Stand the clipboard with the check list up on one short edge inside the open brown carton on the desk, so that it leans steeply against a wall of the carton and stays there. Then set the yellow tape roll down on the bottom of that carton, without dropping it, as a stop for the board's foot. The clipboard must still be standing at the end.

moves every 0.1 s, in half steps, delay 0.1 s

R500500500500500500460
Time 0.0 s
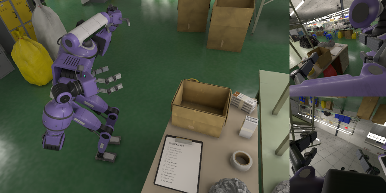C543 R454633434582507556443506582128e366704392 L447630562526507404404496473128e395698648

R506508491504504501460
R518522478511508505460
R531538463516512509500
R540550453522518510500
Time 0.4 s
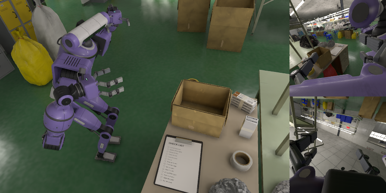C543 R457636431584506553447500585124e365705394 L447630562526507404404496473128e395698648

R545558450526520511460
R546564452526522511460
R545568456526522511460
R543572462525522513460
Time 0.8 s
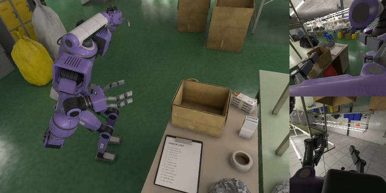C543 R468651419592504540462476589076e359714402 L447630562526507404404496473128e395698648

R542572466527522514460
R539572469528522512460
R538574473525524513469e492528531
R537572479525524513500
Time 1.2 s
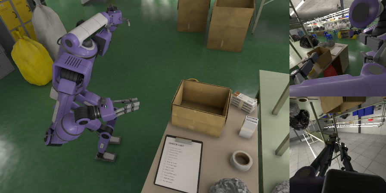C543 R477668412597506525480455587004e356720409 L447630562526507404404496473128e395698648

R534568482528522512500
R531568484527522514500
R530566487525522513500
R530564489525522513500
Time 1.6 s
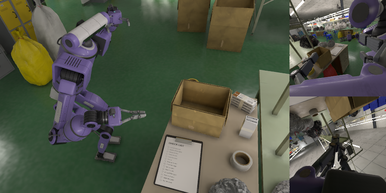C543 R484681409599511512497439579004e357725414 L447630562526507404404496473128e395698648

R527562491527520514500
R525560490528520512500
R525558490526522511500
R525556490525522513500
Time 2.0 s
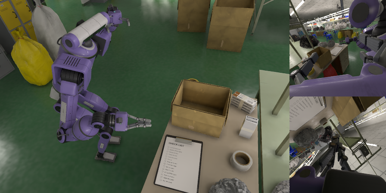C543 R490695406598518500514424563004e363733423 L447630562526507404404496473128e395698648

R528558489527520514500
R529558485527520514500
R531558484525522513500
R533558484525522513500
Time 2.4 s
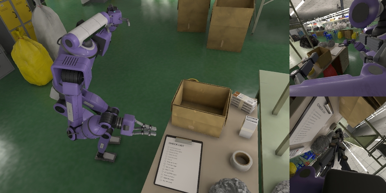C543 R497709403595530487533414540004e376742435 L447630562526507404404496473128e395698648

R533556486528522512500
R532554488528522512500
R532552490525520513500
R533550492525520513500
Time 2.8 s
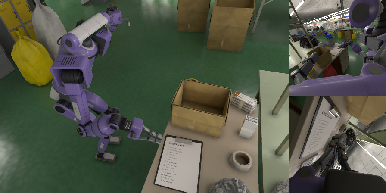C543 R504720400589540481544412518004e386744442 L447630562526507404404496473128e395698648

R533550494525522513500
R534548497525522513500
R536548495524518511500
R539548494519514507500e544496512
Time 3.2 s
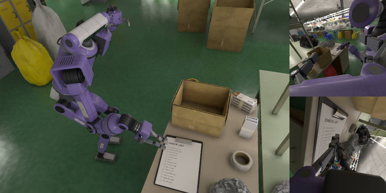C543 R512731399582552477552415493004e399746448 L447630562526507404404496473128e395698648

R539548492513510506500e526494495
R540546490505506503500e510492478
R536540489e502492476
R527534491e503496482
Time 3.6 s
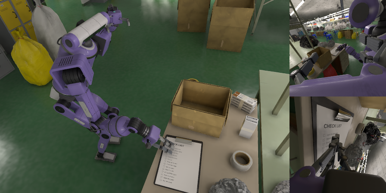C543 R520742397578557476555418483004e405744448 L447630562526507404404496473128e395698648

R518520494e503498488
hold
hold
R498500499
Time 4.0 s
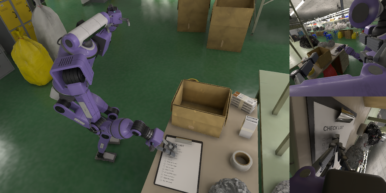C543 R524745396578557476555418483004e406744445 L447630562526507404404496473128e395698648

hold
R500512500
R500528500
R500534500
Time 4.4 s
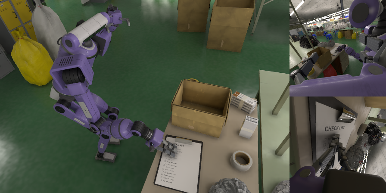C543 R524747396579557476554418484002e405744446 L447630562526507404404496473128e395698648

R500536500
R500528500
R498522501501500502497
R484522506503500505500
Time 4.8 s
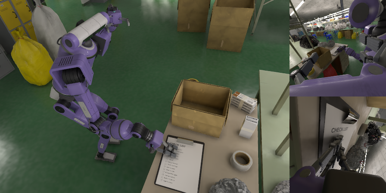C543 R524749396580555475553416484000e404744447 L447630563526507404404496473128e395698648

R463522515
R447524521
R437524525502500507506
R445524520
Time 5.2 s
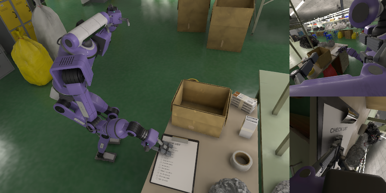C543 R514749400580555475552416484000e395747451 L447630563526507404404496473128e395698648

R458524516
R475522510
hold
R496524499
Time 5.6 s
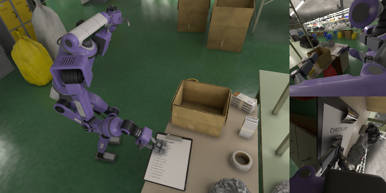C543 R508749403580555475552416484000e390747453 L447630563526507404404496473128e395698648

hold
hold
hold
hold
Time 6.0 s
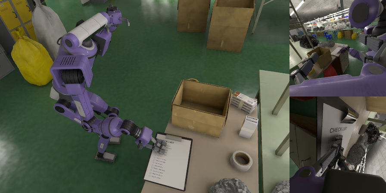C543 R509749402580555475552416484000e390747453 L447630563526507404404496473128e395698648

R494498500502500507510
R489474501
R486468507499500496500
R476480514496500484500
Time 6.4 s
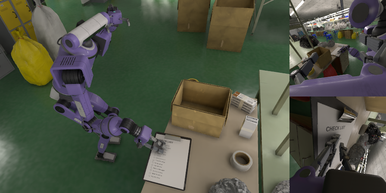C543 R507745403580555476552416484015e389747453 L447630562526507404404496473128e395698648

R463488521492500477500
R456486525491500471520
R450488530490500466500
R448492538488498466500e404486563
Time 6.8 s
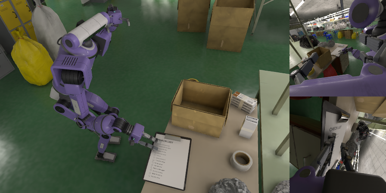C543 R499742408588539473537408488031e378748461 L447630562526507404404496473128e395698648

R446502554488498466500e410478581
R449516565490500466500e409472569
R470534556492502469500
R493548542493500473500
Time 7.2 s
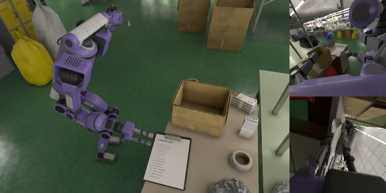C543 R488744420595514471513401496036e357743477 L447630562526507404404496473128e395698648

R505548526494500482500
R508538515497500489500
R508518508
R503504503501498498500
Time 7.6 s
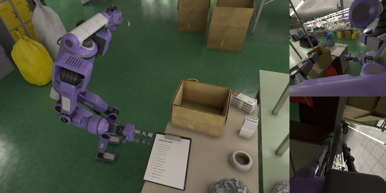C543 R489753425595500470500400500036e350741468 L447630562526507404404496473128e395698648

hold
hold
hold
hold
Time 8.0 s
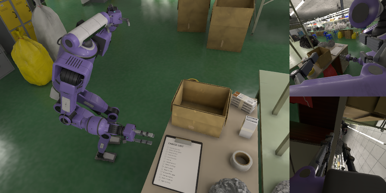C543 R489753425596500471500400500036e350741466 L447630562526507404404496473128e395698648

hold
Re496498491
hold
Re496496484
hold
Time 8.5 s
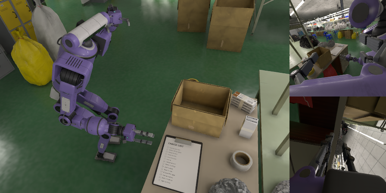C543 R489753425596500471500400500036e350741465 L447630562526507404404496473128e395698648

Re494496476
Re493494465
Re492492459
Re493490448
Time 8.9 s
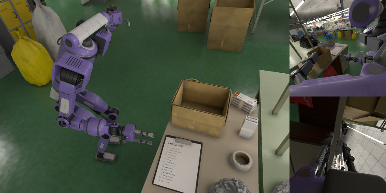C543 R489753425596500471500400500036e348740459 L447630562526507404404496473128e395698648

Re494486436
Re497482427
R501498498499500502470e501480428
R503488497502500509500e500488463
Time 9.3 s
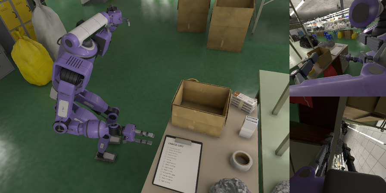C543 R489753425596500470500400500036e348737446 L447630562526507404404496473128e395698648

R505470497505500514500e500486463
R507458498507500520500e511464406
R509456498509500527500e528448373
R514460493511500530500e548444374
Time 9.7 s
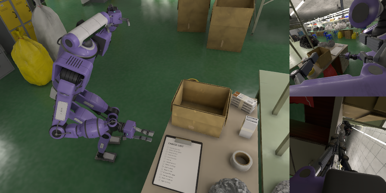C543 R490746424595513470512401496002e348732431 L447630562526507404404496473128e395698648

R522462487510500532500e567440381
R536476474509500529500
R548492461508500523500
R554506452507500519500
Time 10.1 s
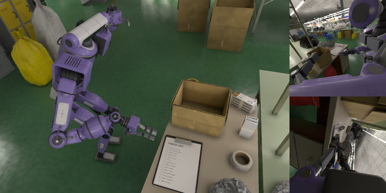C543 R497739420589535472534407489002e362719406 L447630562526507404404496473128e395698648

R557510451506500516500
R557512451504500516500
R554512452504500516500
R554512452505500514500
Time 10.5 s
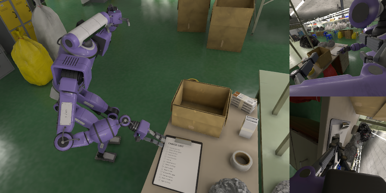C543 R509742409584547473545412486002e377711395 L447630562526507404404496473128e395698648

R554510452505500514500
R544508460505500512500
R533506470504500509500
R519504484
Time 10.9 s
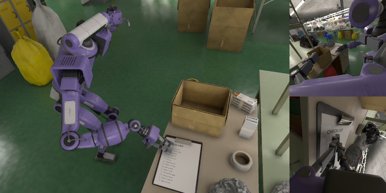C543 R521744399579557475554418483002e392702389 L447630562526507404404496473128e395698648

R505500495499500502500
hold
hold
hold
R500514500
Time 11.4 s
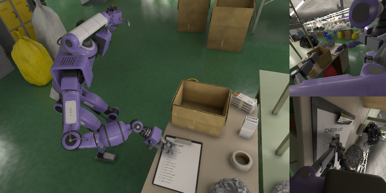C543 R521744398578557475555418483002e393702389 L447630562526507404404496473128e395698648

R500534500
R500540500
R500534500
R498528499
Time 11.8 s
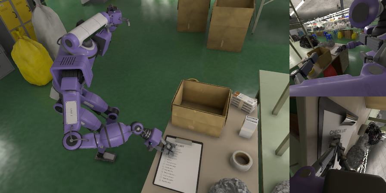C543 R522749398579557475554418483000e393705391 L447630562526507404404496473128e395698648

hold
R482520506
R461520512
R445522518
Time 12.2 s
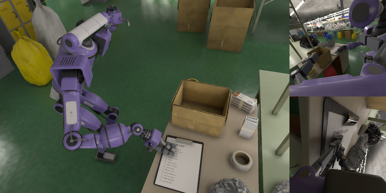C543 R521749399580555475553417484000e391706391 L447630562526507404404496473128e395698648

R439520521
R447520519
R461520514
R475520508
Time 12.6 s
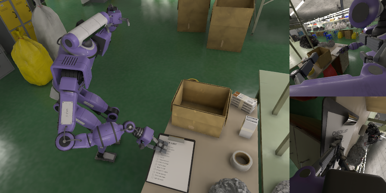C543 R510749403580555475553416484000e381706391 L447630563526507404404496473128e395698648

hold
hold
hold
R496486499503500505510
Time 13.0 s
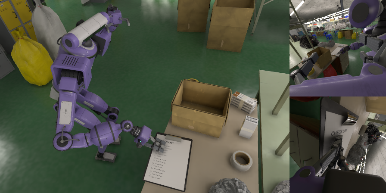C543 R507749404580555475552416484000e379706392 L447630563526507404404496473128e395698648

R489472501
R486470507497500495500
R478484513495500486500
R470490519494500478500
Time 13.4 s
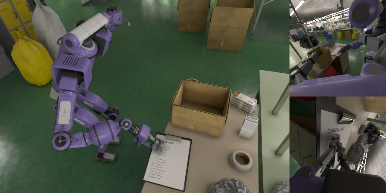C543 R505745405580555475552416484005e377703390 L447630562526507404404496473128e395698648

R465488522491500471519
R460490526488500466500
R454492533489500464500
R449504551488500466500
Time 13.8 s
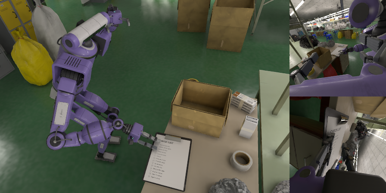C543 R496742410590533472531406490036e357719408 L447630562526507404404496473128e395698648

R451514559490500466500e417582662
R470526550491500471500e446572662
R491532533493500480500e482564661
R504536524494500482500e510560681
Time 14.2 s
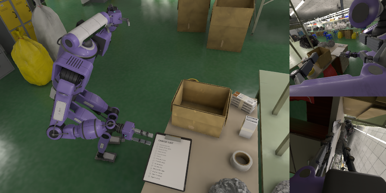C543 R488745420595512471511401496036e346731433 L447630562526507404404496473128e395698648

R507534519495500486500
R508534517496500491500e563536699
R505522512e555518643
Re524504556
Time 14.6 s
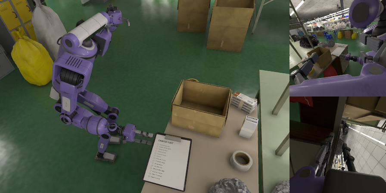C543 R490753425596500471500400500036e356742479 L447630562526507404404496473128e395698648

R500502500
hold
hold
R513498497
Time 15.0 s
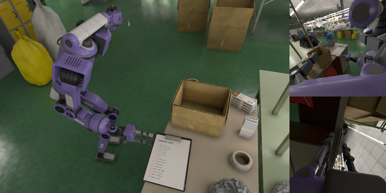C543 R490754425596500471500400500036e356743481 L447630562526507404404496473128e395698648

R527496491
R539494486
R541496486
R534496488500498500500
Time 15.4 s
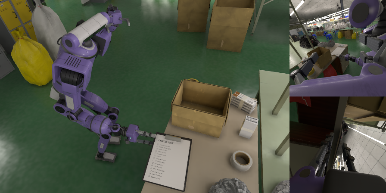C543 R495753423596500470500400500036e359744473 L447630562526507404404496473128e395698648

R525498492
R514498495
R504500499
hold
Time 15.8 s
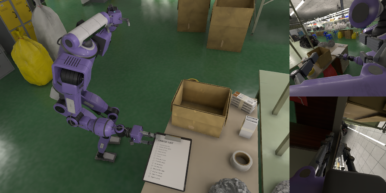C543 R501752421596500471500400500036e362745464 L447630562526507404404496473128e395698648

R500500500500500500465
hold
hold
hold
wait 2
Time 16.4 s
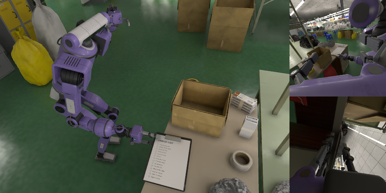C543 R501752421596500471500400500027e362745463 L447630562526507404404496473128e395698648

hold
hold
hold
hold
R502472499499500498500
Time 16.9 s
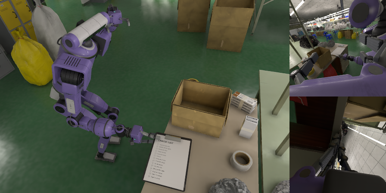C543 R501752421596500471500400500004e362745463 L447630562526507404404496473128e395698648

R505444497499500496500
R507418496498498493500
R514394495497498489500
R518386496499500487500
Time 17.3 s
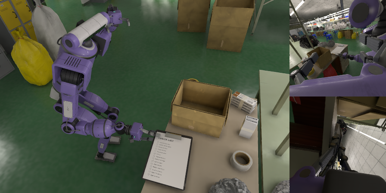C543 R502739420595498470497400499004e360739439 L447630562526507404404496473128e395698648

R518388494501500488500
R519388491501500488500
R519390493504500486500
R524392504506500487500e550484453
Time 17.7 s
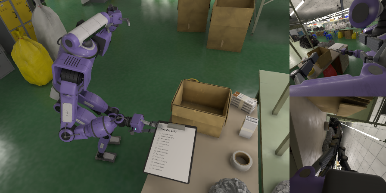C543 R506718419595493469491400495004e365735426 L447630562526507404404496473128e395698648

R529396516506500487500e564488461
R535402530507500488500
R541408542511500490500
R544416553515502492500
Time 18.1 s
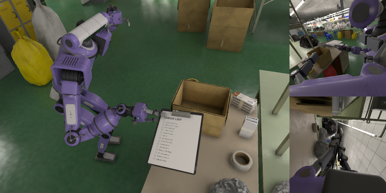C543 R512696423594488468484402488004e379733418 L447630562526507404404496473128e395698648

R547426562515500492500
R550434569515498492500
R551438574515498492500
R552444578514498493500
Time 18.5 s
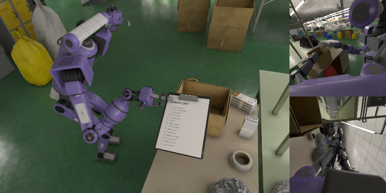C543 R524678438593489465478406473004e411736428 L447630562526507404404496473128e395698648

R553448580516498494500
R553452580516498494500
R551452580516500494500e594476583
R551450580516500494500e589468584
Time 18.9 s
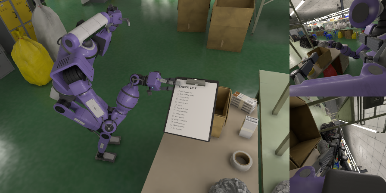C543 R536667455592491463475412460004e435733447 L447630562526507404404496473128e395698648

R551450582518498494500e582462586
R551452582518498494500e573458584
R551452580516498494500e566450580
R551450580516498494500e560446578
